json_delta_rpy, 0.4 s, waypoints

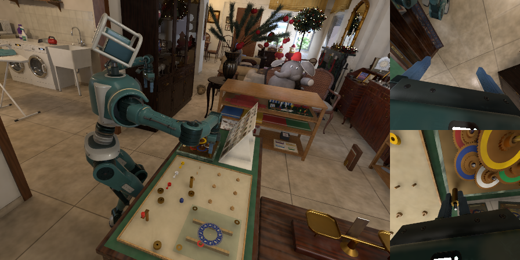R 469 -301 67, 1 0 -100, 63 78 0, 15. L 300 360 242, -1 0 -100, -9 100 0, 110. Base. Camera -107 -1097 714, 44 76 -47, 89 -46 9

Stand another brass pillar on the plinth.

{"right": {"position": {"x": 0.0, "y": 0.0, "z": -1.0}, "grip": 0.00}, "left": {"position": {"x": 0.0, "y": 0.0, "z": 0.2}}, "base": {"forward": -0.1, "left": 0.0, "turn_left": 0.0}}
